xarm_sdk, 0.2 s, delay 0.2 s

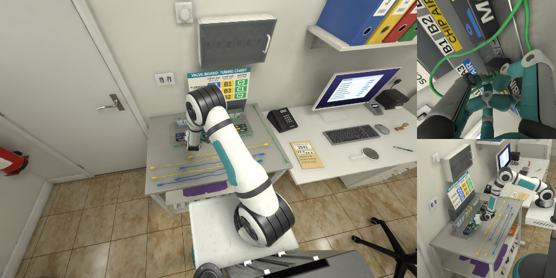R 688 150 903, 81 -5 -58, -7 98 -17, 14, tips 0 -4 145, 26 -8 108, 16 21 108, -5 13 146, 20 7 93. Base. Camera 14 173 1732, 58 -12 -81, -20 -98 0
arm.set_servo_cartesian([688.3, 149.7, 902.5, -163.5, 52.7, -162.8])
arm.set_gripper_position(76)
arm.move_thumb(0.0, -4.3, 144.6)
arm.move_index(25.9, -8.4, 108.4)
arm.move_middle(16.0, 21.4, 107.8)
arm.move_ring(-5.3, 13.1, 145.9)
arm.move_little(20.3, 6.8, 92.9)
base.move(0.0, 0.0, 0.0)

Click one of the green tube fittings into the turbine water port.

arm.set_servo_cartesian([687.5, 152.2, 893.2, -160.0, 51.7, -162.3])
arm.set_gripper_position(63)
arm.move_thumb(0.0, 10.4, 133.8)
arm.move_index(26.0, -8.2, 108.5)
arm.move_middle(16.1, 21.5, 107.7)
arm.move_ring(1.6, -4.8, 134.5)
arm.move_little(19.9, 6.5, 93.7)
base.move(-0.1, 0.1, 0.0)
